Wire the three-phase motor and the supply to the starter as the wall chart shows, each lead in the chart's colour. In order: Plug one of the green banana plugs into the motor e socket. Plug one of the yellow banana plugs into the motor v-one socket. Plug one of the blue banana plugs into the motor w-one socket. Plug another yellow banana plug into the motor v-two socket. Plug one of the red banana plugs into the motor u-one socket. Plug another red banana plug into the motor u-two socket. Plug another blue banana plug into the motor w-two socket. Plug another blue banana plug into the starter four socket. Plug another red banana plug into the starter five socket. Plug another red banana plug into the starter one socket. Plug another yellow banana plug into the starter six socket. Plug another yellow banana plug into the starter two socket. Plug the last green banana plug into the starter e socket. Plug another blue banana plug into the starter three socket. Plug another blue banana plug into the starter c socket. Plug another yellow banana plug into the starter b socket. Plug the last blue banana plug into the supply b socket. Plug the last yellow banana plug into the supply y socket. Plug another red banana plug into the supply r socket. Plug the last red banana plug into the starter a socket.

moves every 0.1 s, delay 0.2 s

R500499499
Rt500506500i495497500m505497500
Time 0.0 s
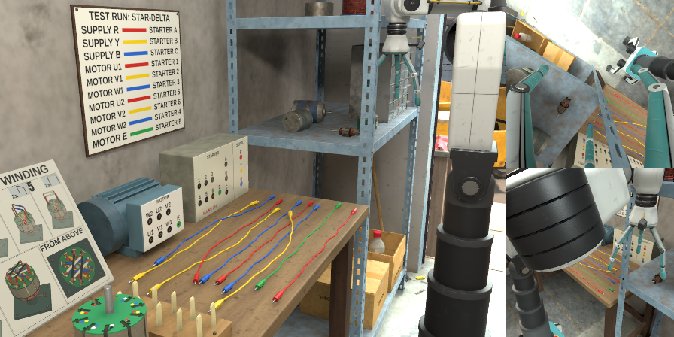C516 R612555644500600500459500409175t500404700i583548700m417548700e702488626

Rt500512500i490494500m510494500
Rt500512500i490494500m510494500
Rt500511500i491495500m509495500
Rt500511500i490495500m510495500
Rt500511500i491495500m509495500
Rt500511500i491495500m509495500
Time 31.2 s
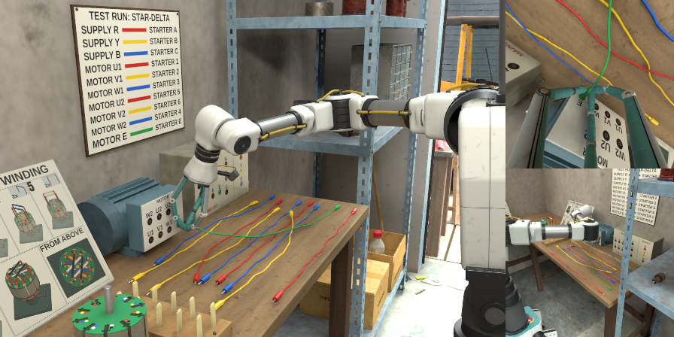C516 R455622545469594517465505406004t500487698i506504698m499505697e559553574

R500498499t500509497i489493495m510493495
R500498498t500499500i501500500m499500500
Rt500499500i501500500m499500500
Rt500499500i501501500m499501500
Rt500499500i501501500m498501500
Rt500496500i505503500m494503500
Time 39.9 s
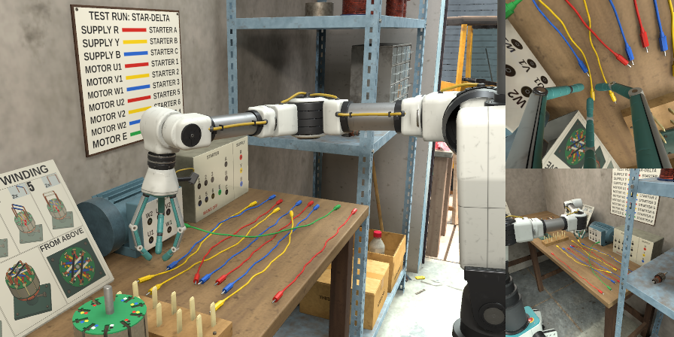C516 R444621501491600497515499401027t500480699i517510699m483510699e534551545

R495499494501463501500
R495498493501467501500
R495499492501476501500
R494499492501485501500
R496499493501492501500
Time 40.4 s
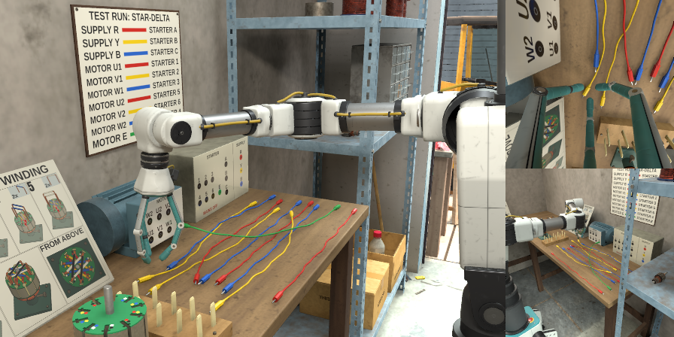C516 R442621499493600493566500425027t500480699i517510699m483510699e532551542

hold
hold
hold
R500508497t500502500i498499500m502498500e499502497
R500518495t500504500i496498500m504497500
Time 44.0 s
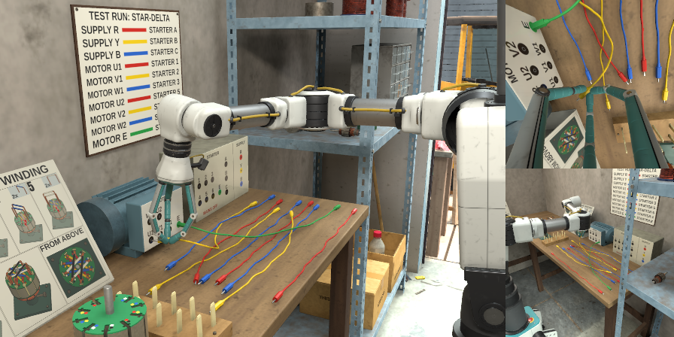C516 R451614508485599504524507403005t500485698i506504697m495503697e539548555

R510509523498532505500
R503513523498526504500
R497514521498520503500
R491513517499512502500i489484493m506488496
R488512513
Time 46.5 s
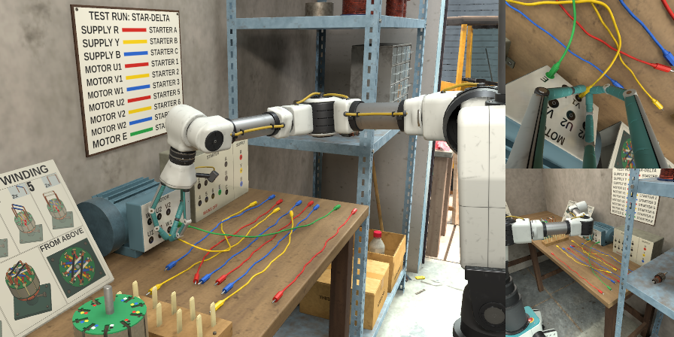C516 R447621527479597511473505404006t500485698i506503697m495502698e544553560

hold
R500498500t501515494i491489495m503493497
R501498499t500505498i497496498m501497499
R502499499501502504500t500499500i501500500m499500500
R504500499502504507500t500499500i501500500m499500500
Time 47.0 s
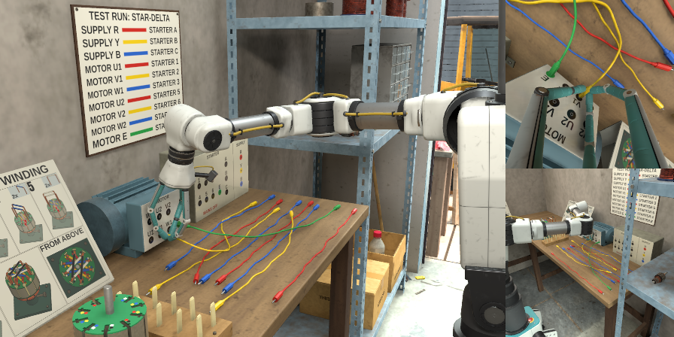C516 R447621527479597511473505404006t500485698i506503697m495502698e544553560

R505501499503506510500t500499500i501500500m498500500e511504512
R505501498503506510500i501500500
R504501498503504507500
hold
R501499499
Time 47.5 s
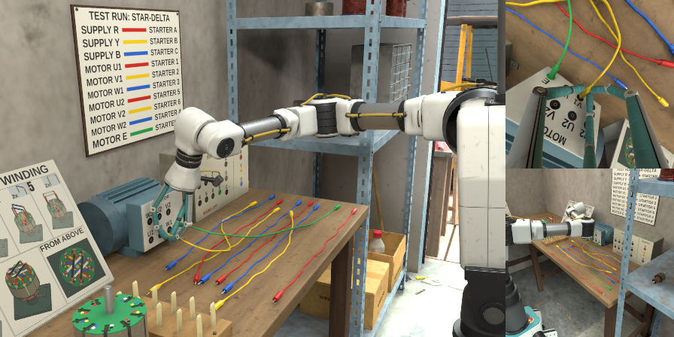C516 R447621527471594515467505406010t500482698i508504697m493504698e547554563

Rt500499501i502501502m497502501
Rt500501501i500500502
Rt500501501
Rt500503501i497498501
Rt500503500i496498500
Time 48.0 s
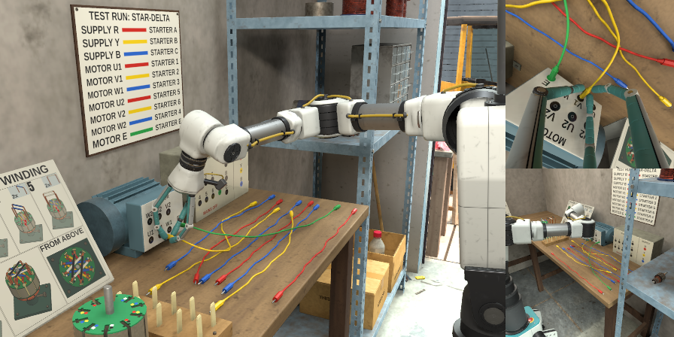C516 R447621527468593517466505406014t500482699i509505699m490506699e548555564

Rt500504500i499500500
Rt500505498i493495497m506497498
Rt500513495i482488491m517490493
Rt500521492i472482485m527484487
Rt500523490i471481483m524484487
Rt500524490
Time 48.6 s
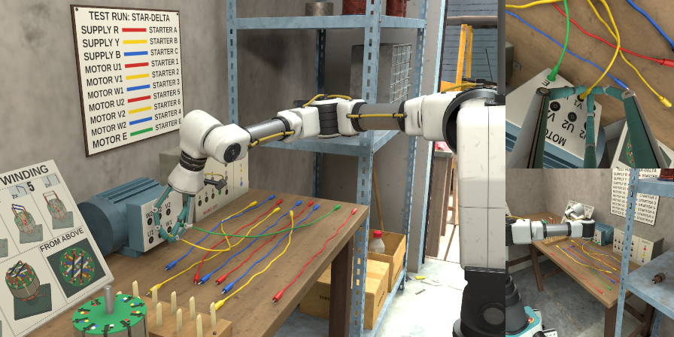C516 R447621527468593517466505406006t500486699i505504699m495505698e548555564

Ri472480483m522483487
Ri471479482
Rt500524490i469481482m526482485
Rt500525490m527482485
hold
R500499499t500529487i464477477m532479480
R499499500t500532485i460475474m536477477
R498499500t500533485i459475473m536476476
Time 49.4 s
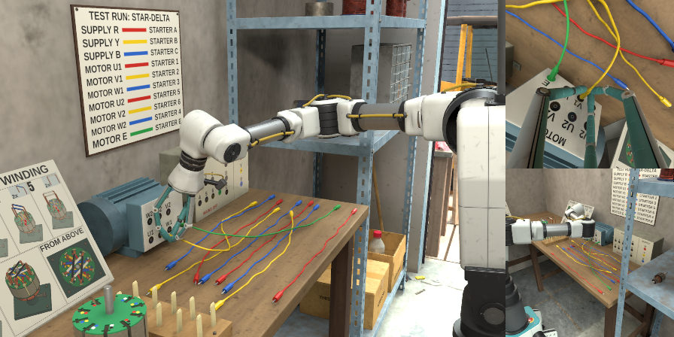C516 R447621527468593517466505406004t500487698i505504699m496505697e548555564

R496499501m536476476
R494498502i459474472
R493498503
R492498503
R492498504
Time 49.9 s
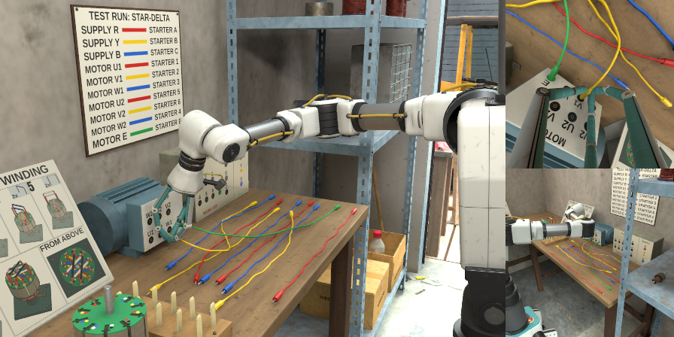C516 R447622527469593517466505406004t500488697i505505699m497506697e548555564

R491497504
hold
hold
hold
R498498500t500529487i462477476m531478480
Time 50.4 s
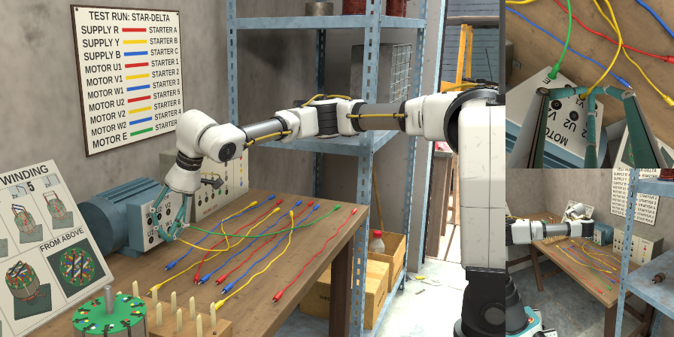C516 R446622528469594517466505406004t500488697i506505699m498505696e547555563

R500498499t500516494i480487489m514488492
Rt500499501i502500499m494499501
R500498499500500501500t500494502i511505501m486504503
Rt500493502i512505501m485504503
Rt500494501i511504501m486504502
Rt500498500i503501500m486504502
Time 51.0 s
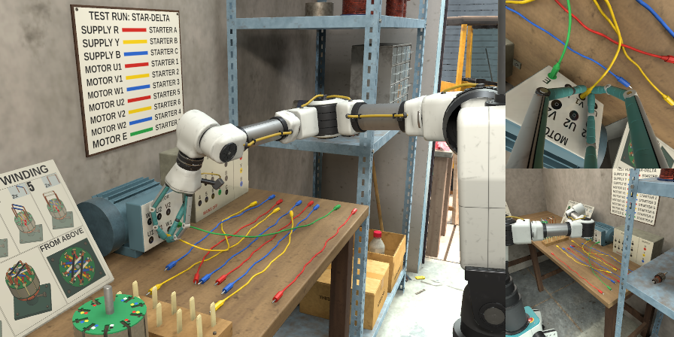C516 R446621528468593517466505406011t500485699i509506699m493507698e547555563

R500497498m485504502
R503489496m484504503
R507480493501497499500i499500500m483504503
R509473490502488495500m485503502
R509471489503477492500m490501501
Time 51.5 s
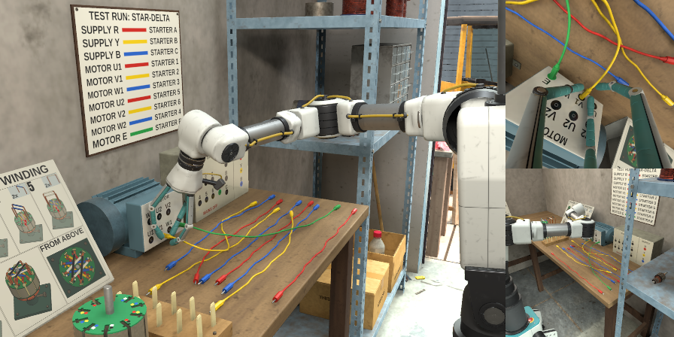C516 R447621527468593517466505406026t500480699i518510699m486510699e548555564

R508475488504469489500m500499500
R506479488504466489500m509498499
R504485489503465489500m510498499
R502487490502465489500m507498499
R502492490501464490500e493489493
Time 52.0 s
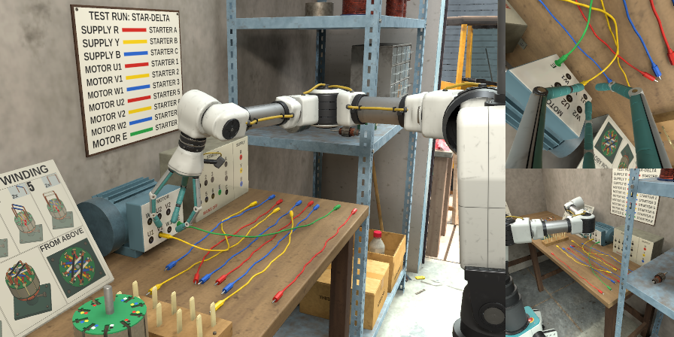C516 R450611523473596512498512401032t500480699i517510699m475512701e547547564

R501494490500464491500e494490493
R501497491500464492500m501500500
R501500492499463493500
R500503492499463493500
R500506492498463494500
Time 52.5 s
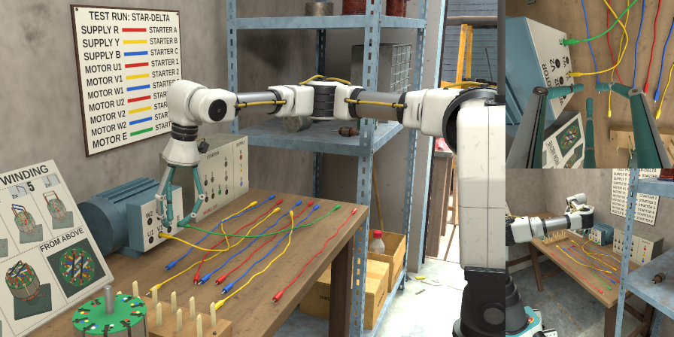C516 R451608519484599502551510414027t500480699i517510699m482510700e544543561

R500510492498464496500
R500514491498466497500
R500517493499471498500
R500517494499477499500
R500520496500486500500e498509497
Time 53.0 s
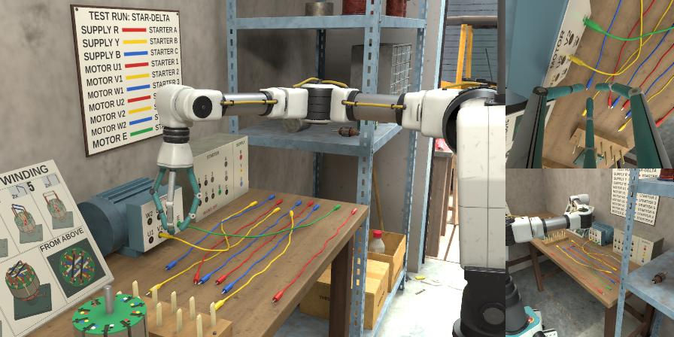C516 R452611515494600493588502453027t500480699i517510699m483510700e541545557

R501521496
R501516498
hold
hold
hold
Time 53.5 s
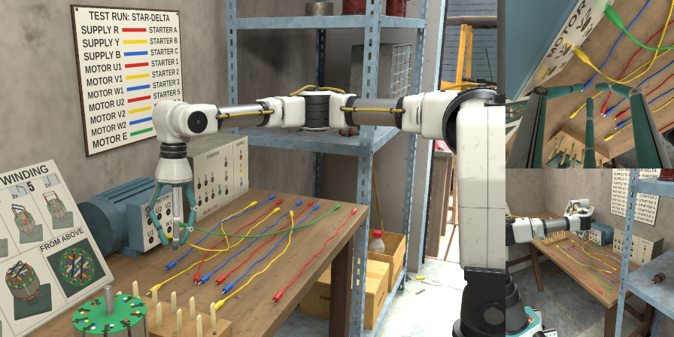C516 R452620513496600491596501473027t500480699i517510699m483510700e540549555

hold
R500508498t500505500i496498500m504498500
R500518497500499501500
R500526497t500502499i497498499m503498499
R500527497t500508497i489494496m511493496
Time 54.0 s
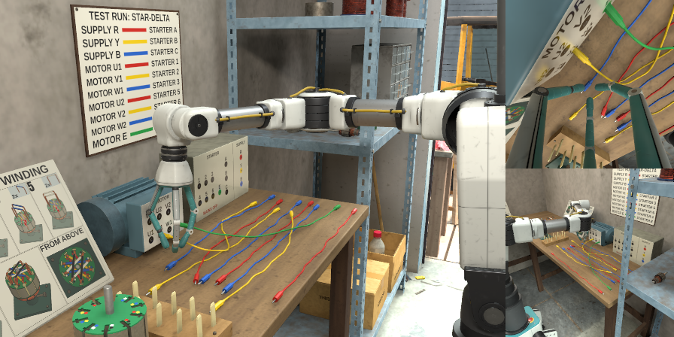C516 R452622514496600492596502472022t500483699i515509699m485509700e540549555

R500522497t500501500i499500500m501499500
R500517497m498501501
R500510498500500500500t500496502i505503502
Ri503501501
hold
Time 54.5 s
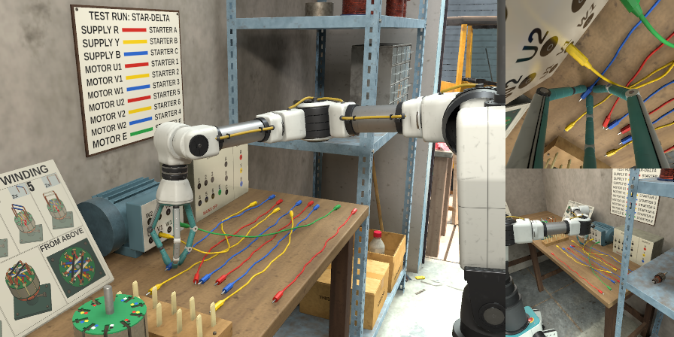C516 R452632513495600491596502473015t500485699i511507698m488507699e540555555

Rt500502501i502500502m502499501
Rt500504500i499498501m504498500
Rt500499500
Rt500500499i498497501m500499500
Rt500502500i502499501m501498500
Rt500510498i493495498m510494496
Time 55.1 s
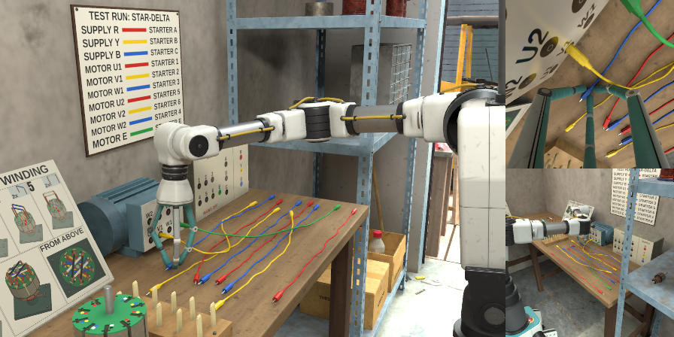C516 R451632513495600491596502473014t500486700i510507698m489507700e540555554

Rt500517494i485490493m519489491
Rt500521492i479486490m524485488
hold
Rm518486491
hold
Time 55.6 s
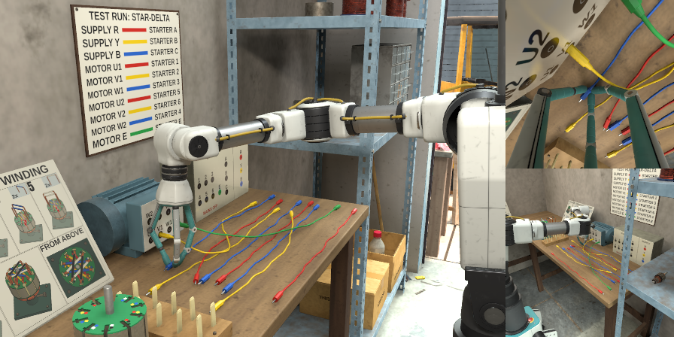C516 R451632513495600492596503473006t500488699i507506697m496506697e540556554

hold
R502499498
R502494498
R503486499
R503477501500501500500t500516494i484489493m513488493e501487503
R505471503501509500500t500513496i488491495m509490495
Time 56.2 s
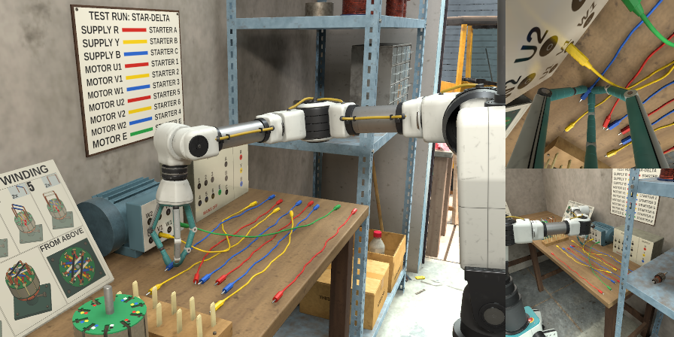C516 R452632513496600491596502473006t500488699i507506697m498506697e540555554

R507469504501519500500
R509473505501527501500
R510476507502531501500m510490495
R511482507502532501500
R510485507502532502500t500515495i486491494m511489495e509493511
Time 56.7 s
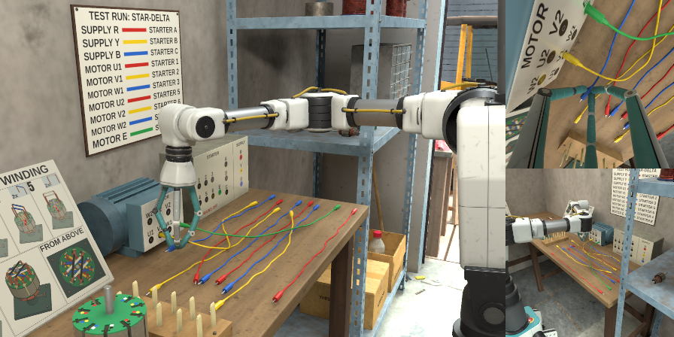C516 R454620515493600494588503452006t500487699i507506698m497506697e542550558

R509489508501533503500t500517494i484489493m513488493e509494511
R509491508501533503500t500515495i486491494m511489494
R509493508500533503500
R509495507500533504500t500517494i484489493m514488493
R509498508500533504500t500515495i487490494m511489494
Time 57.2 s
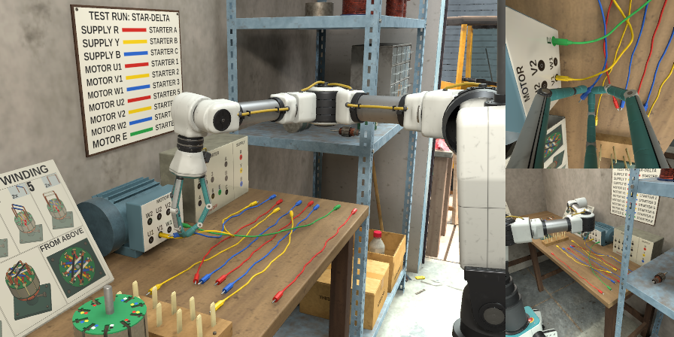C516 R457615519488599500555507417006t500487699i507506698m497506697e547547563

R508500509500533505500t500514496i488491495m510490495
R506502510499533505500
R504504510499532506500t500514495
R502506511498532506500e507507506
R500508512498531505500e507508505
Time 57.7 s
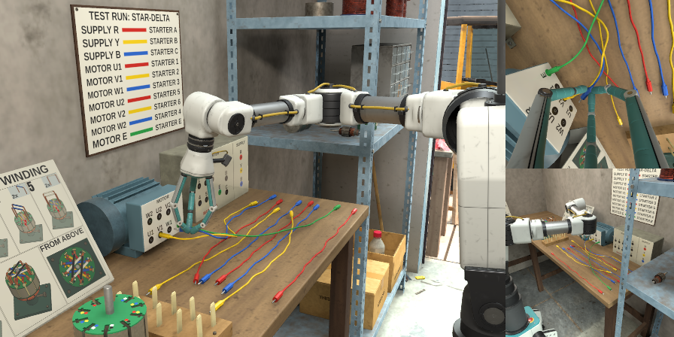C516 R460615524482598507508508401006t500488699i507506698m497506697e551548567

R497510513497526504500i487491494e504508503
R493511512497519503500
R490511511498511502500
R488510509
R491507505
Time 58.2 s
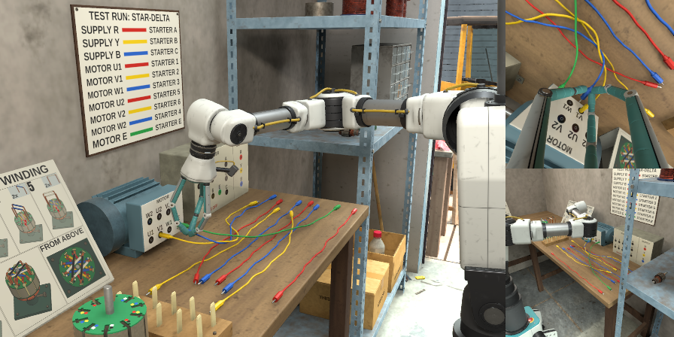C516 R458619530480597510470504405006t500488699i507506698m497506697e553551569

hold
hold
R501498499501500501500
hold
hold
